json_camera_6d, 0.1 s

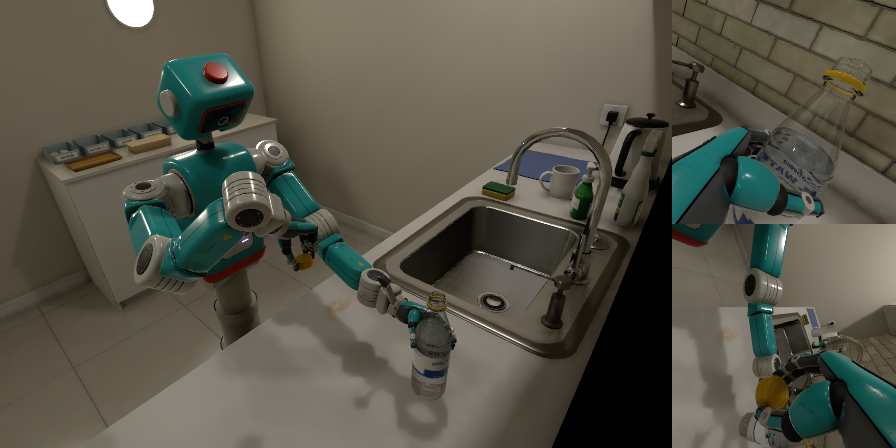R -54 57 634, 22 88 42, 50 -47 72, 25, tips 10 12 82, 16 47 83, 4 47 83, -7 28 38, -15 27 34. L 162 198 655, 7 60 -80, -100 8 -2, 55, tips 10 1 83, 14 -65 83, 3 -64 83, -8 -65 81, -18 -65 70. Camera 617, -6 -87 -49
{"right": {"position": [-0.054, 0.057, 0.634], "rotation": [-0.836, -0.049, 0.547, 0.501, -0.475, 0.724], "gripper": 0.025, "thumb": [0.010, 0.012, 0.082], "index": [0.016, 0.047, 0.083], "middle": [0.004, 0.047, 0.083], "ring": [-0.007, 0.028, 0.038], "little": [-0.015, 0.027, 0.034]}, "left": {"position": [0.162, 0.198, 0.655], "rotation": [-0.049, -0.796, -0.604, -0.996, 0.081, -0.025], "gripper": 0.055, "thumb": [0.010, 0.001, 0.083], "index": [0.014, -0.065, 0.083], "middle": [0.003, -0.064, 0.083], "ring": [-0.008, -0.065, 0.081], "little": [-0.018, -0.065, 0.070]}}

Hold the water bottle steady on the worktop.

{"right": {"position": [-0.053, 0.057, 0.633], "rotation": [-0.836, -0.049, 0.547, 0.501, -0.474, 0.724], "gripper": 0.010, "thumb": [0.011, 0.027, 0.078], "index": [0.015, 0.039, 0.081], "middle": [0.004, 0.039, 0.080], "ring": [-0.007, 0.029, 0.037], "little": [-0.014, 0.027, 0.035]}, "left": {"position": [0.159, 0.189, 0.651], "rotation": [-0.049, -0.795, -0.604, -0.997, 0.075, -0.017], "gripper": 0.040, "thumb": [0.011, -0.044, 0.073], "index": [0.013, -0.036, 0.082], "middle": [0.003, -0.053, 0.083], "ring": [-0.008, -0.056, 0.081], "little": [-0.018, -0.064, 0.070]}}
